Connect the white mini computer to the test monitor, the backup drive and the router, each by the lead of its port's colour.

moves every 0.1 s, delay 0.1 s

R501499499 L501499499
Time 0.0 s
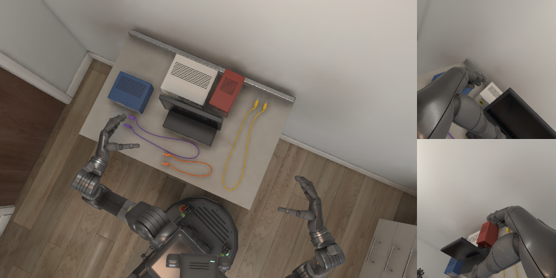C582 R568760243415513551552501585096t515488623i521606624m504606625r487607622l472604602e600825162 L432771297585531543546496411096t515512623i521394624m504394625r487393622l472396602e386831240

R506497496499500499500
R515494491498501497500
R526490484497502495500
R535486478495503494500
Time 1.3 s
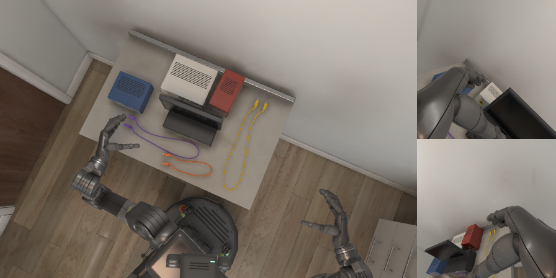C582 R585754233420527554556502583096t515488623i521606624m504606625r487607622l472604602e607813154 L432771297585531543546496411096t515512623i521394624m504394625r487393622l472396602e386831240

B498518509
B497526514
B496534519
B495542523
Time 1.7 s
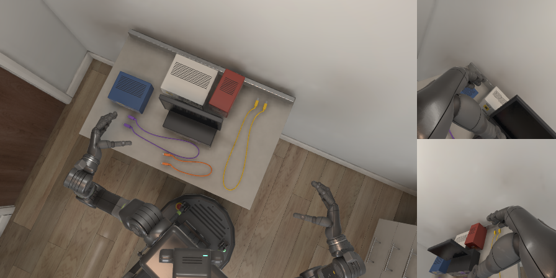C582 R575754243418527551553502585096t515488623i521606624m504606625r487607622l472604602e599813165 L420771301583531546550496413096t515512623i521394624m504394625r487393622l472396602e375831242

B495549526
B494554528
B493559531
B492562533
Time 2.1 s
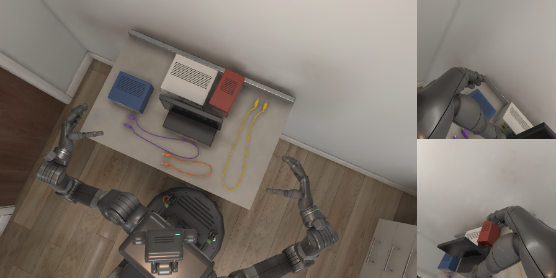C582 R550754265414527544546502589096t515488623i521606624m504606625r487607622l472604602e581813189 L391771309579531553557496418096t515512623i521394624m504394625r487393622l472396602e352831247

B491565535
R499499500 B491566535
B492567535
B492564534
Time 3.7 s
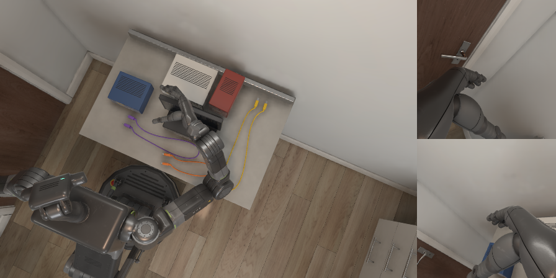C582 R462754317406527520521502598096t515488623i521606624m504606625r487607622l472604602e512813251 L296771318563531571576496435096t515512623i521394624m504394625r487393622l472396602e275831248

hold
R500500500 L499500500
R510503498499501498500t500506501i500494501m500494500r500494500l500496502
R522507496499502496500t500511501i500489501m500488500r500488500l500491504
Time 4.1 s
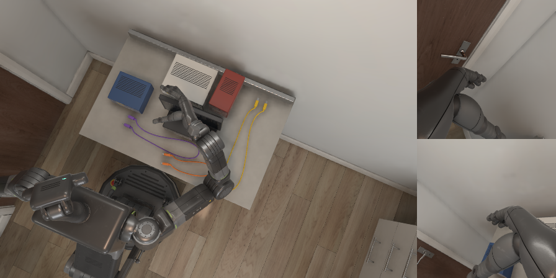C582 R462754317406527520521502598096t515488623i521605624m504606625r487606622l472604602e512813252 L296771319563531571576496435096t515512623i521394624m504394625r487393622l472396602e275831248

R535511494498503493500t500511501i500488501m500488500r500488500
R544515492498503491500t500512500i500488500m500488500r500488500l500496502
R550517491497504490500t500512500i500489500m500488500r500488500l501494503
R551518491497504490500t500512500i500490500m500488500r500488500l501489503
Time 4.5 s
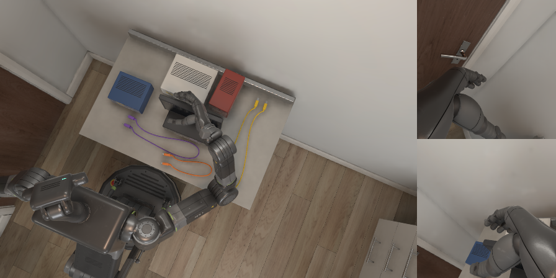C582 R478760314411538523526502597067t515506624i521587626m504588625r488588622l472595607e517812243 L296771318563531571576496435096t515512623i521394624m504394625r487393622l472396602e275831248

R552518491497505490500t500507500i500498500m500498500r500495500e511497478
R551518491497504489500t501526496i500487499m500494499r500496500l500492500
R550518491497504489500t500502500i500497500m500497500l500498500
R549517492497504489500t501514498i500490499m500492499l500498500
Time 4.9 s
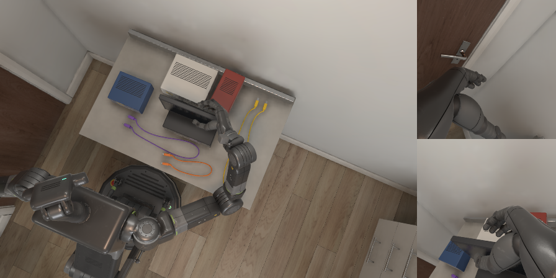C582 R498768311418551526531502595039t515524623i521576625m504580625r488581622l473583609e521810235 L296771318563531571576496435096t515512623i521394624m504394625r487393622l472396602e275831248

R548517492497505490500t500490501i500503500m500499500
R545516492498504491500
R538514493498503492500t499490501
R527510496498502494500i500502500
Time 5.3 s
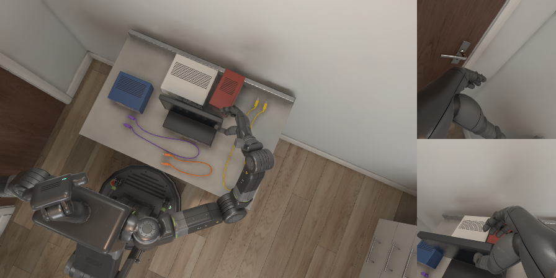C582 R514774308426561528536501593047t515517624i521578625m504578625r488580622l473582609e524808229 L296771318563531571576496435096t515512623i521394624m504394625r487393622l472396602e275831248

R514505498
hold
hold
R500499501
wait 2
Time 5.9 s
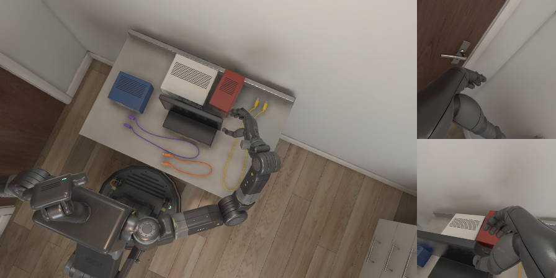C582 R520776307429564528537500593050t515514624i521579625m504579625r488580622l473582609e525807227 L296771318563531571576496435096t515512623i521394624m504394625r487393622l472396602e275831248

hold
L501500501
L501500503500501500500
L502501505500502501500e501502505
L503502507500502501500e502503508
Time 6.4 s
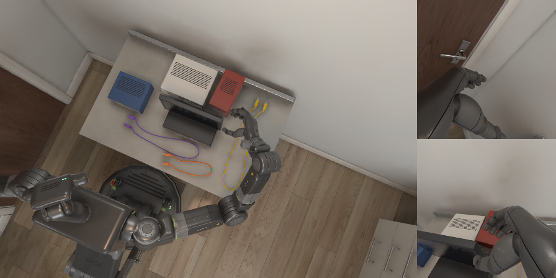C582 R520776307429564528537500593050t515514624i521579625m504579625r488580622l473582609e525807227 L297771319563531571575496434096t515512623i521394624m504394625r487393622l472396602e275831249

Re499502502 L504503509500502501500e502504510
L505504511500503501500e503504511
L507504513500504502500e503505513
L509503514501504503500e504505516
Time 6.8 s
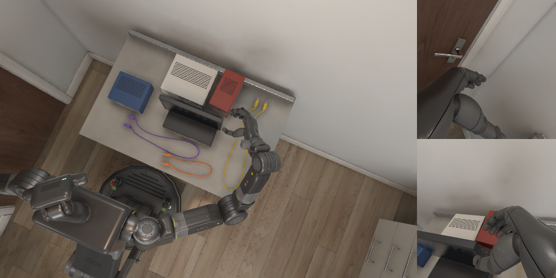C582 R520776307429564528537500593050t515514624i521579625m504579625r488580622l473582609e524807227 L299773323566532568572497431096t515512623i521394624m504394625r487393622l472396602e276833253

L510504516501504503500e504505518
L512504517501505503500e505505519
L514504519501506504500e506504521
L516503520501507505500e506503523
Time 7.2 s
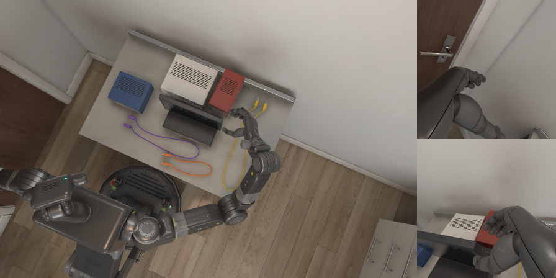C582 R520776307429564528537500593050t515514624i521579625m504579625r488580622l473582609e524807227 L303775330569534564568502426096t515512623i521394624m504394625r487393622l472396602e278835261

L518503521501507506500e507503525
L521502522502507506500e507502526
L524501522503507507500e508501527
L526500522503508508500e508499528
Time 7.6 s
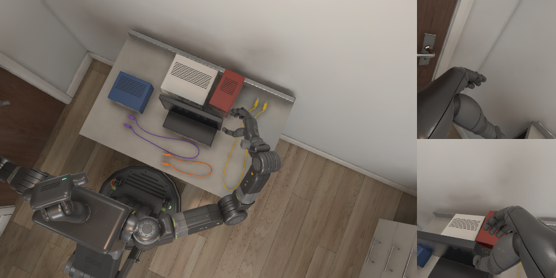C582 R520776307429564528537501593050t515514624i521579625m504579625r488580622l473582609e524807228 L312776338572539558559509420096t515512623i521394624m504394625r487393622l472396602e281836271

L528498522503508509500e509497529
L531497522503509507500e511497530
L536496521503511504500e513498531
L540495520502513499500e515499530
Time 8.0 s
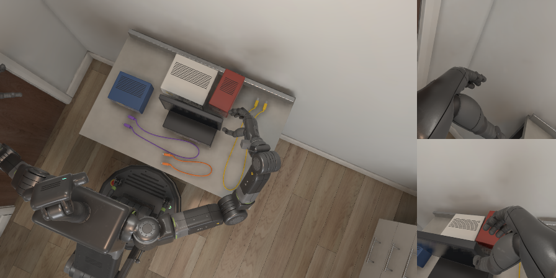C582 R520776307429564528537500593050t515514624i521579625m504579625r488580622l473582609e524807227 L322776346574544551549517415096t515512623i521394624m504394625r487393622l472396602e283835280

L546493519501515495500e517499530
L549491517500516493500e520498530
L554489514500517492500e521497531
L557487510499518492500e522495531
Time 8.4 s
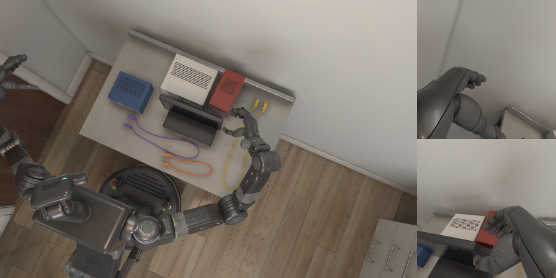C582 R520776307429564528537501593050t515514624i521579625m504579625r488580622l473582609e524807227 L341773353585539535532515406096t515512623i521394624m504394625r487393622l472396602e290834292

L560486507499519492500e523492532
L561484503499518493500e523489531
L562484500499518495500e523486531
L563483495499518496500e523483530
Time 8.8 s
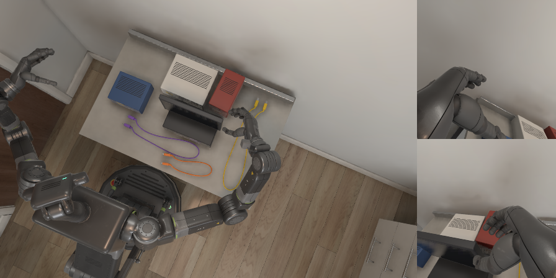C582 R520776307429564528537501593050t515514624i521579625m504579625r488580622l473582609e524807227 L368767354595531510506512401096t515512623i521394624m504394625r487393622l472396602e300829307

L562483492498517497500e523480529
L561483488498516499500e522477527
L559485486499515500500e521475525
L558487484499514501500e520473523
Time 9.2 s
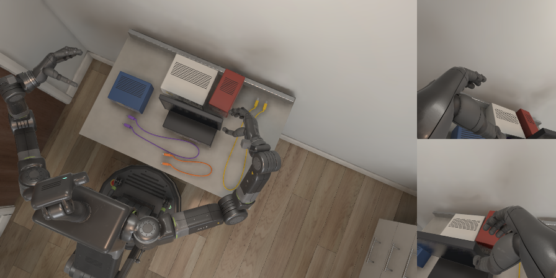C582 R520776307429564528537501593050t515514624i521579625m504579625r488580622l473582609e524807227 L392761350595530488484510402096t515512623i521394624m504394625r487393622l472396602e309820318

L556490482499513502500e519472521
L553491481499512504500e519469519
L550493480499511505500e518468517
L546496481500509505500e515467514
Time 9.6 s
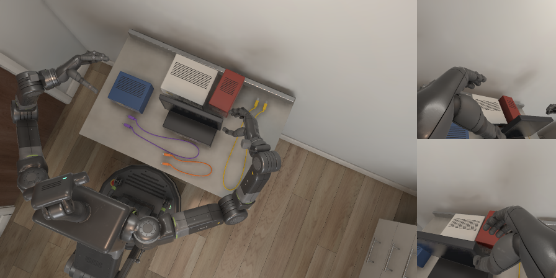C582 R520776307429564528537501593050t515514624i521579625m504579625r488580622l473582609e524807227 L413758343590535472468508406096t515512623i521394624m504394625r487393622l472396602e316808326

L543499482500508506500e514467512
L538501483500506507500e513467510
L534503485500505507500e512467508
L531505487500504507500e511468506
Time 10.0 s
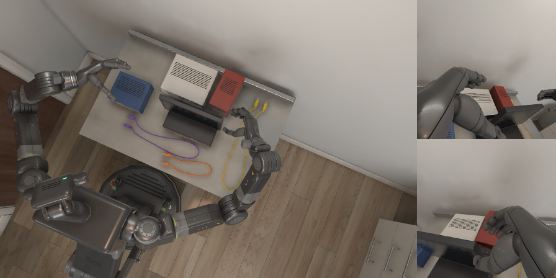C582 R520776307429564528537501593050t515514624i521579625m504579625r488580622l473582609e524807227 L427759337584542465459505409096t515512623i521394624m504394625r487393622l472396602e320798329

L527506490501502507500e510469504
L523506493501501507500e508469502
L519507495501500507500e506471501
L517508497502500506500e507473500
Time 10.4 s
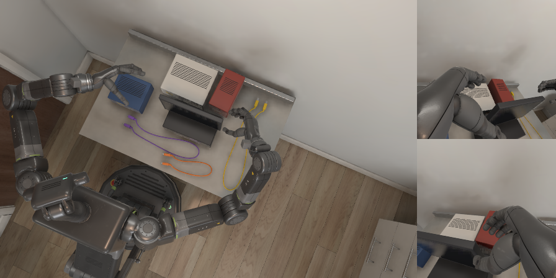C582 R520776307429564528537501593050t515514624i521579625m504579625r488580622l473582609e524807227 L439762333577551463456501410096t515512623i521394624m504394625r487393622l472396602e325782331

L514508499502499506500e506475499
L511506501502498505500e503474497
L508506503502498505500e503477497
L506506504502498505500e503480497
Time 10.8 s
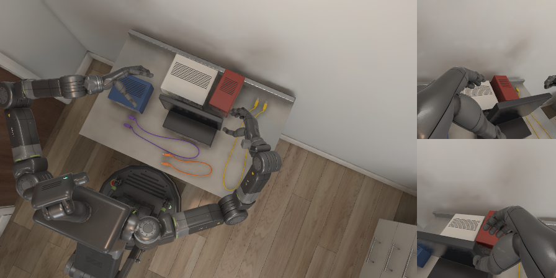C582 R520776307429564528537501593050t515514624i521579625m504579625r488580622l473582609e524807227 L444766334574558466457500409096t515512623i521394624m504394625r487393622l472396602e326773330

L504505505501497504500e503483497
L503503505501497503500e502485497
L502503504502498503500e501487497
L501503503502498503500e501488498
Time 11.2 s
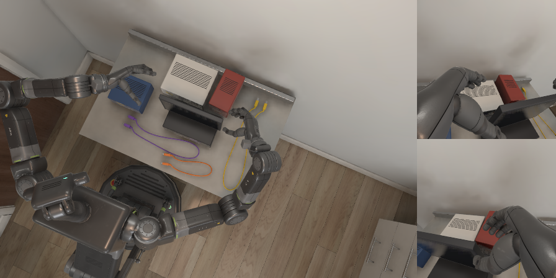C582 R520776307429564528537501593050t515514624i521579625m504579625r488580622l473582609e524807227 L446768336572562469460500408096t515512623i521394624m504394625r487393622l472396602e327768329

L500500503
L499501502500499501500e500495498
L499500502500499501500e501496499
Le501496499
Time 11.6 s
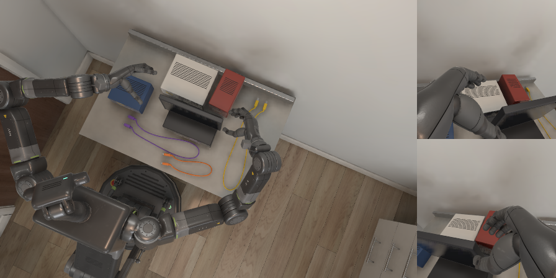C582 R520776307429564528537501593050t515514624i521579625m504579625r488580622l473582609e524807227 L447769337571564470462500408096t515512623i521394624m504394625r487393622l472396602e327764328

hold
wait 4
L498499499
L497498499
hold
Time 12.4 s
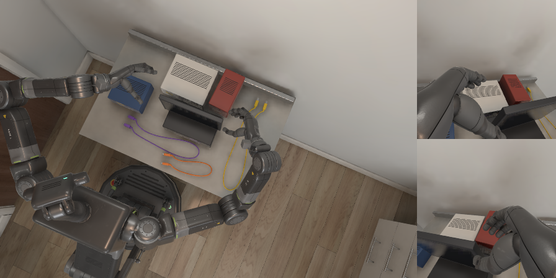C582 R520776307429564528537501593050t515514624i521579625m504579625r488580622l473582609e524807227 L447769337571564471462500407096t515512623i521394624m504394625r487393622l472396602e327763328

hold
hold
R496501500t500504500i500497500m500497500r500497500l500497500 L502502498t500497501i500503501m500503500r500503500l500502501
R493503502t500507499m500499500r500495500l500495500 L506506496t500492501i500508501m500509500r500509500l500506503
R489507504t502526494i500487498m500494499 L512512493t500488501i500511501m500512500r500512500l500508504
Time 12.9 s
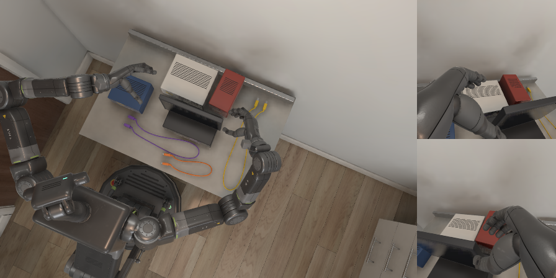C582 R520776307429564528537501593049t515515624i521579625m504578625r488579622l473581609e524807227 L447769337571564471462500407096t515511623i521395624m504395625r487394622l472396603e327763328

R487509505501501499500t500501500i500499500m500500501 L516515492t500488500i500512500m500512500r500512500
R484511506t501516496i500490498m500494499 L520519492t500489500i500511500m500512500r500512500l501505502
R482512507t500487503i500504501m500500501 L521520491t500488500i500511500m500512500r500512500l501508503
R480513508t501486503 L520520491t500487500i500511500m500512500r500512500l500512503
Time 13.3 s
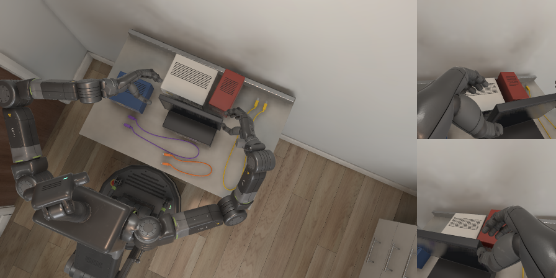C582 R516780309429564530538499592023t514533621i521569624m504573625r488575622l473577609e523812226 L455776334571565471462500407067t515495624i521412626m504412625r488412622l472406607e335765330

R481511507t501481503 L519519492t500488500i500511500m500511500r500511500l500515502e519504503
R486508505t501493501 L517516493t500494500i500503500m500502500r500505500l500509500e519503502
R490506503t500501500 L515512493t502475495i500513498m500507499r500504500l500506499e515504502
R492505502 L512510494t500499500i500503500m500503500r500502500l500500499e513503501
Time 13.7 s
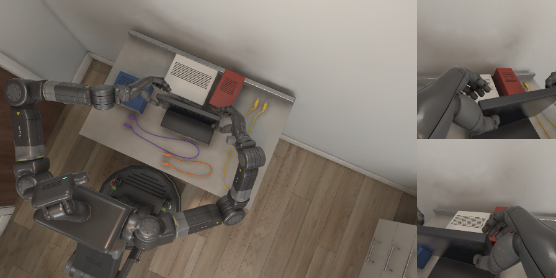C582 R509785312429565529538500592044t515515625i521574625m504574626r488575622l473577609e522815226 L462783331571564471462500407044t515481624i521423626m504422625r488423622l473421609e341767331

R492505502t500503500 L509509495t500490498i500507499m500505499r500505500l500505500
R492504503 L507507498t499507501i500496500m500499500r500501500l500501500
R493505503 L505507497t499507501i500497500r500499500
L503504499t500509501
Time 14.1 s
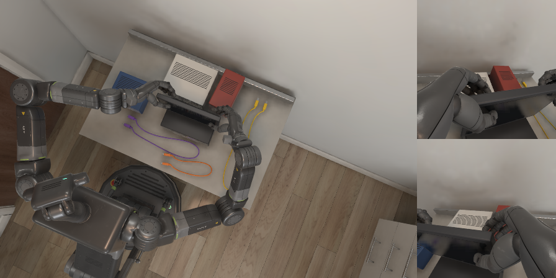C582 R507788313429564529538500592041t515519625i521574625m504574626r488575622l473577609e521817226 L466787330571564471462500407035t515477624i521428625m504426625r488427622l472424609e345768331

Lt500503500
R498498499 Lt500499500
Lt500498500
hold
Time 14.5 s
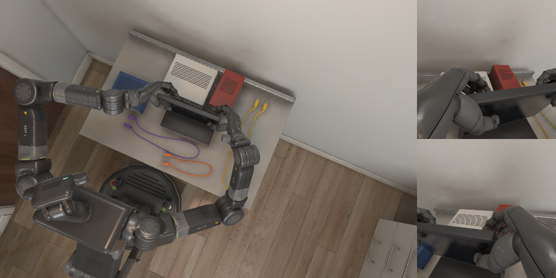C582 R506788314429564529538500592041t515519625i521574625m504574626r488575622l473577609e521817226 L467788329571564471462500407041t515482624i521426625m504425625r488425622l472424609e345769331

hold
hold
R498497499
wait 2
R498499499
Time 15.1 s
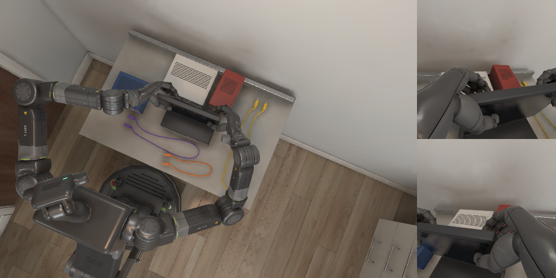C582 R506788313429564529538500592041t515519625i521574625m504574626r488575622l473577609e521817226 L467788330571564471462500407040t515481625i521426625m504425625r488425622l472424609e345769331

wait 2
Rt500506500i500495500m500494500r500495500l500495500 Lt500494500i500504501m500504501r500505500l500506500
hold
Rt500506500i500495500m500494500r500495500l500495500 Lt500495500i500505500m500505500r500505500l500506500
Rt500506500i500495500m500494500r500495500l500495500 Lt500500499i500507500m500506500r500505500l500505500
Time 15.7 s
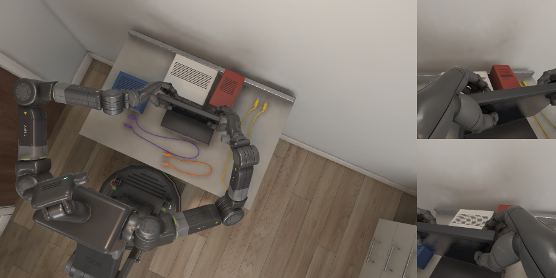C582 R506788313429564529538500592032t515523625i521571625m504570626r488571622l473573609e521817226 L467788330571564471462500407034t515477625i521429626m504428626r488429622l472428609e345769331

Rt500501500i500495500m500494500r500495500l500495500 Lt500501500i500507500m500506500r500505500l500505500
Rt500500499i500495500m500494499r500495500l500495500 Li500506500m500506500r500505500l500505500
Ri500495500m500494499r500495500l500495500 Li500507499m500506499r500505500l500505500
Ri500495500m500495500r500495500l500495500 Li500507500m500506500r500505500l500505500
